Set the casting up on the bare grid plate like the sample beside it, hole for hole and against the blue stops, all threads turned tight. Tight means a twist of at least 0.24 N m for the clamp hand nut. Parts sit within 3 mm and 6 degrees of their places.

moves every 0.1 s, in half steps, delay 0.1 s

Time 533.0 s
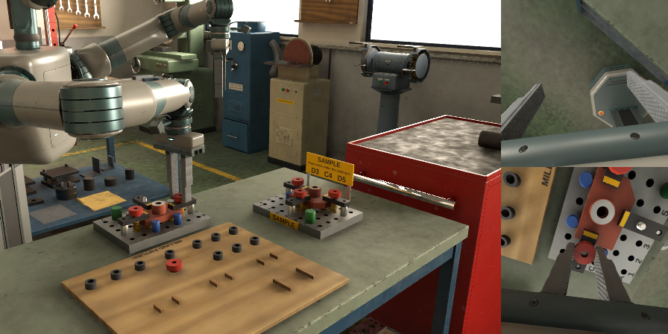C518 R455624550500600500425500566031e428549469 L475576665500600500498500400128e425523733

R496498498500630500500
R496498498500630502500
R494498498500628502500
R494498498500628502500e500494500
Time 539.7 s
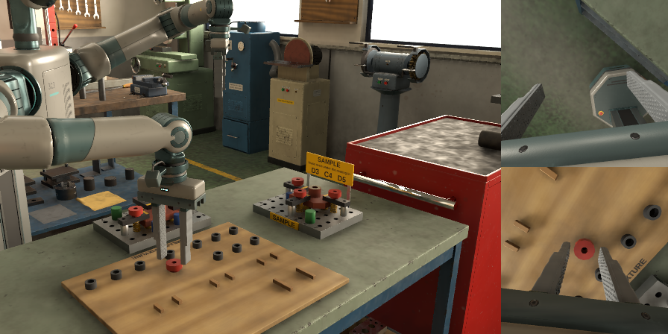C518 R459634487499600500407500537044e387558442 L475576664500600500498500400128e426523732

R498518502
hold
hold
R498498502500500498479
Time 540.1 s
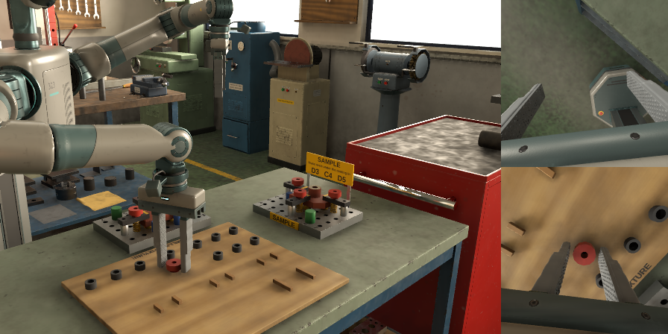C518 R459637487500600500407500537044e388559442 L475576664500600500498500400128e426523732

hold
hold
hold
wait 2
R498482500
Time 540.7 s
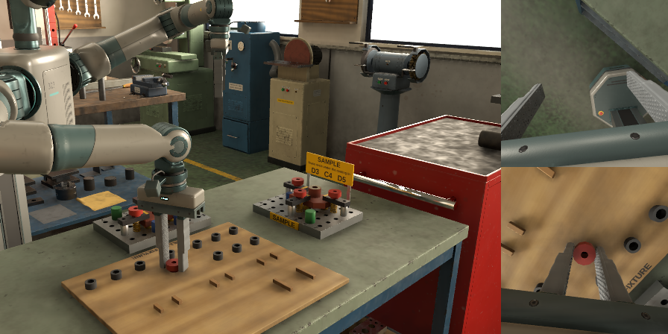C518 R459637487500600500407500537033e387559442 L475576664500600500498500400128e426523732

R498464500
R498438500
R498426502500496502500
R496424506500482500500
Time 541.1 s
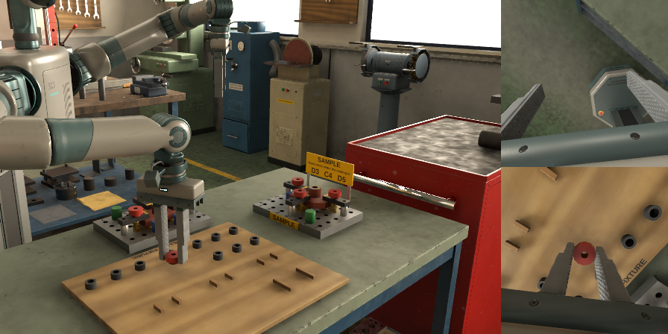C518 R459631487500600500407500537033e387558442 L475576664500600500498500400128e426523732

R495434514500468500500
R489444522500458500500
R485452533500454502500
R482462541500452500500e518482509
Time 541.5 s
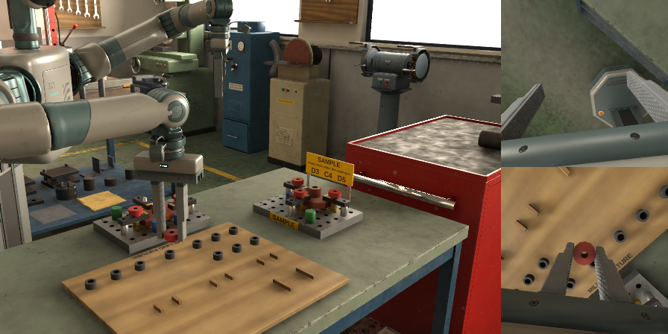C518 R458620489500600500402500519033e387555442 L475576664500600500498500400128e426523732

R480468547500452500500
R476476551500452500500
R476480553500452500500
R476484553500452500500
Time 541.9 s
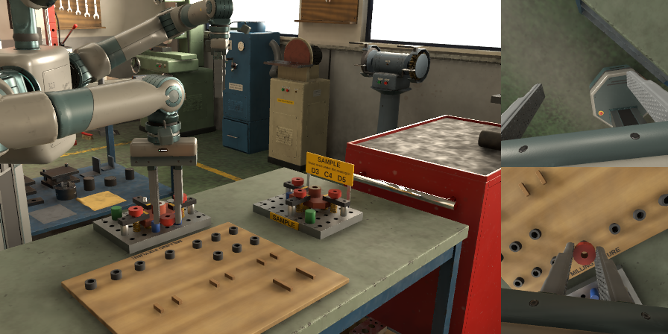C518 R455615497500600500400500490033e389552443 L475576664500600500498500400128e426523732

R476486553500454500500
R476490553500454502500
R474492555500454502500
R474494555500452502500
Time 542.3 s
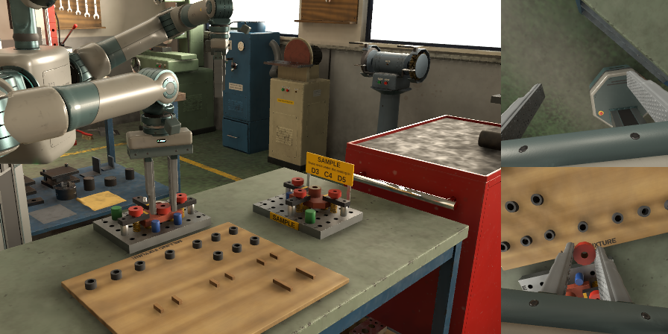C518 R451613506500600500407500462033e392551444 L475576664500600500498500400128e426523732

R474494555500452500500e529488515
R476496555502452500500
R476496555502454500500
R476498555500454500500
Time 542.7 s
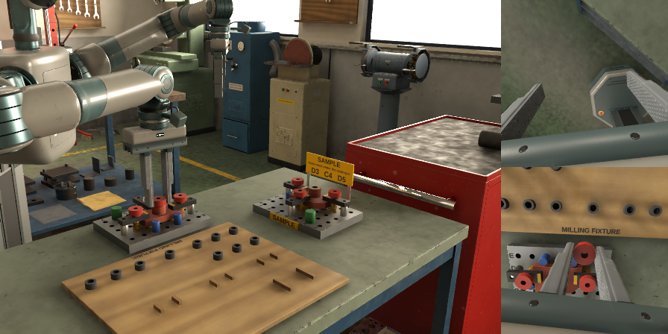C518 R447613515500600500422500437033e397550446 L475576664500600500498500400128e426523732

R474498555500454500500
R474498555500452500500
R476498555502452500500
R476498555500452500500
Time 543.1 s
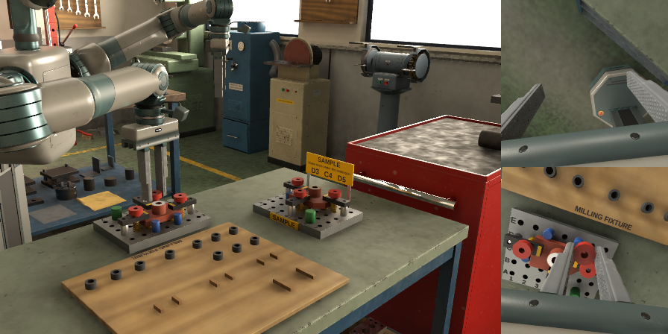C518 R443613525500600500443500418033e403549450 L475576664500600500498500400128e426523732

R476498553500454500500e541490526
R474500553500454500500e541490528
R474500553500454500500e541490528
R474502553500452502500
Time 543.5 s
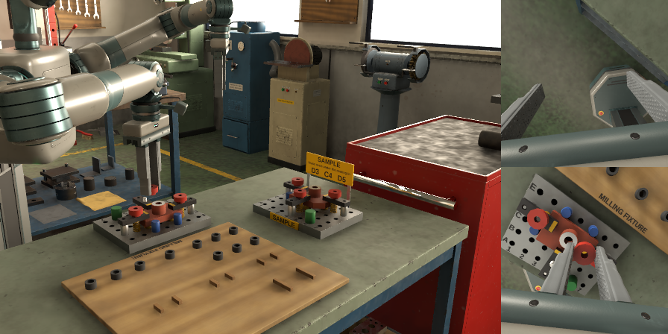C518 R440613534501600500468500405033e409548454 L475576664500600500498500400128e426523732

R476500555500452502500
R476504555502452500500
R476506553502452500500
R476512551502454500500
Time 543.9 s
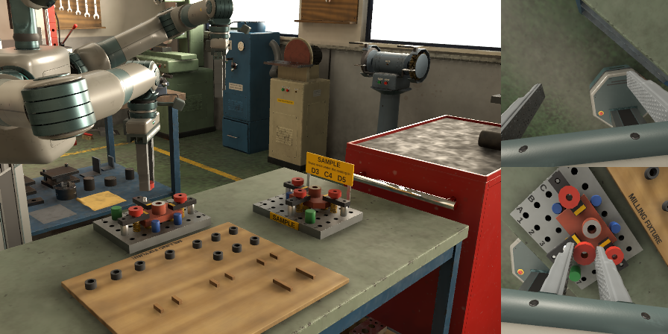C518 R436614544500600500497500400033e417547460 L475576664500600500498500400128e426523732

R478518545500456500500
R485526531500470500500e531514529
R491530516500484500500e516516511
R496522504e504510502
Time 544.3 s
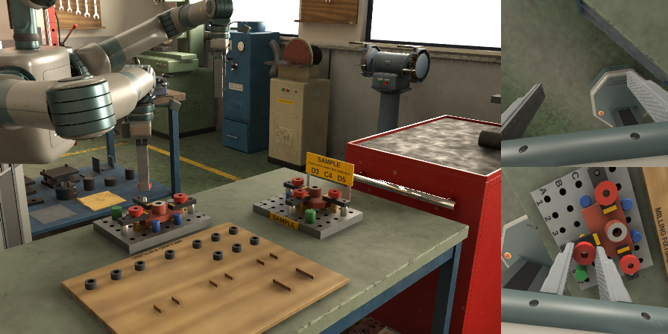C518 R433617551500600500520500402033e425548466 L475576665500600500498500400128e426523732

hold
R498502498
hold
hold
hold
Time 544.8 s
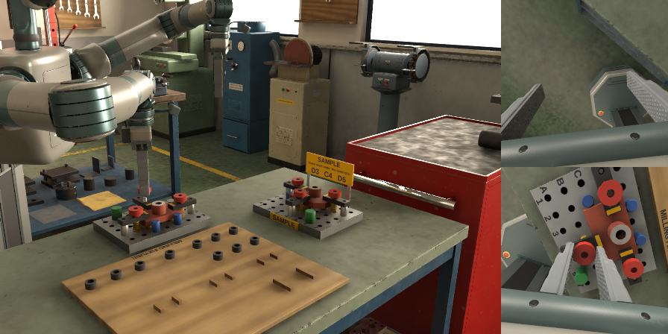C518 R432620551500600500521500402033e425550466 L475576664500600500498500400128e425523732

hold
hold
R498498498
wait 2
R498502500
R498506500
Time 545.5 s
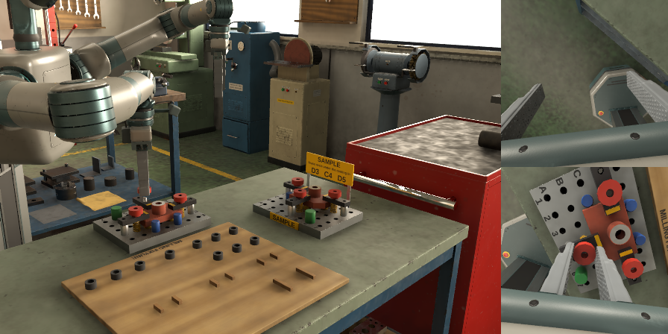C518 R432620551500600500521500402033e425550466 L475576664500600500498500400128e425523732

R498510500
R498510500
R498512500
R498512500500506500500
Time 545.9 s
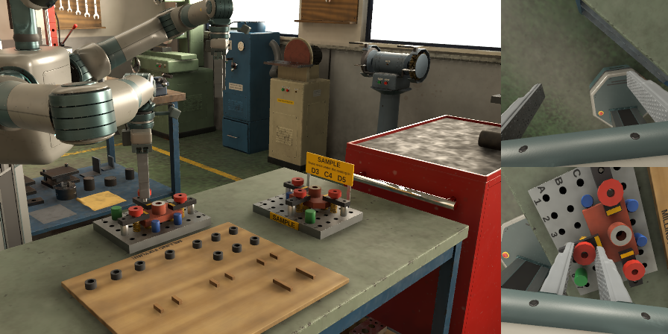C518 R432622551500600500521500402033e425551466 L475576664500600500498500400128e425523732

R498508500500542500500
R498504498500584500500
R498504498500616500500e500500500
R498504498500628500500
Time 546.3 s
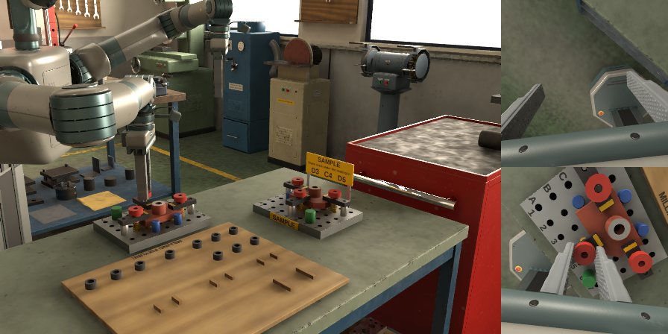C518 R432623551500600500492500400032e425552466 L475576665500600500498500400128e425523732

R498504500500630500500
R498504500500630500500e502498502
R498504500500630500500
R498504500500630500500
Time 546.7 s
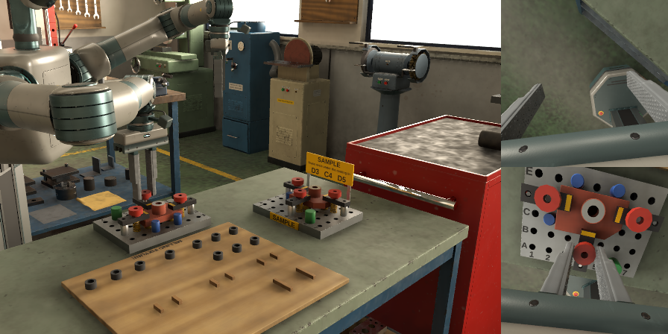C518 R432623551500600500425500434032e425551466 L475576664500600500498500400128e426523732

R498504498500630500500e500498502
R498504498500632500500
R498504500500632500500
R498504500500632500500e500496498
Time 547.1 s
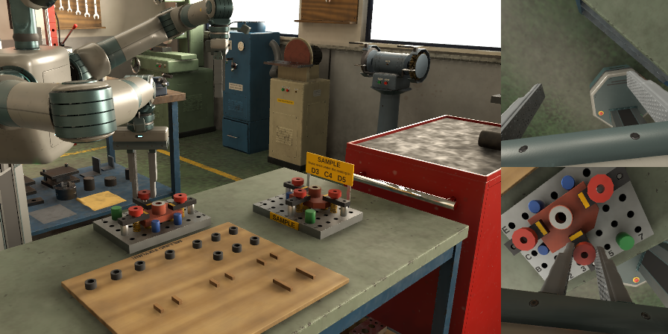C518 R432623551500600500400500506032e425550466 L475576665500600500498500400128e426523732

R498504500500630500500
R498504500500630500500
R498504500500630500500e500498498
R500504498500632500500
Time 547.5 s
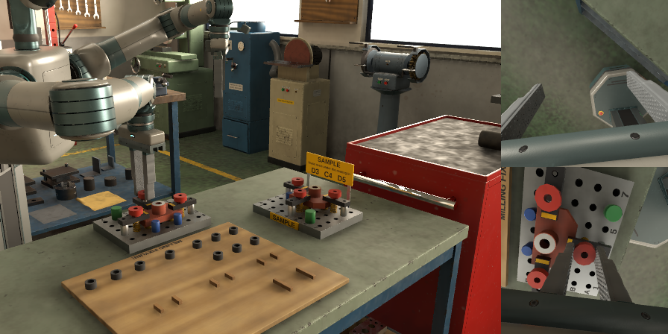C518 R432623551500600500433500574032e425549467 L475576664500600500498500400128e426523732

R500504498500632500500
R500504498500632500500e500500502
R500504498500630500500
R500504498500630500500
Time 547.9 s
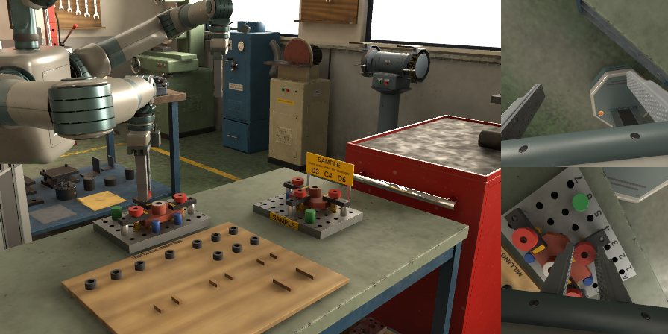C518 R432623551500600500505500600032e425549466 L475576665500600500498500400128e426523732

R498504498500630500500e500498502
R498504498498632500500
R498504498498632500500
R498504498500624500500e500494502
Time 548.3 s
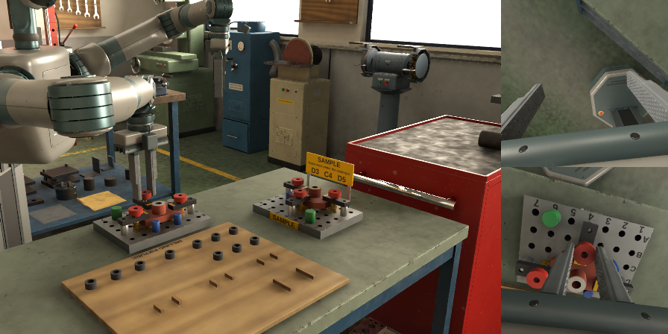C518 R432623551500600500574500568032e425548466 L475576665500600500498500400128e426523732

R498502498500586500500
R498502498500546500500
hold
hold
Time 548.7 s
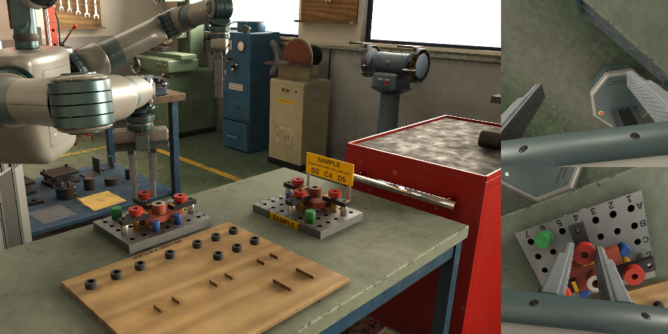C518 R432623551500600500596500526032e425547467 L475576665500600500498500400128e426523732

hold
R498504498500500500510
R498504498500500500509
R498502500500492500500
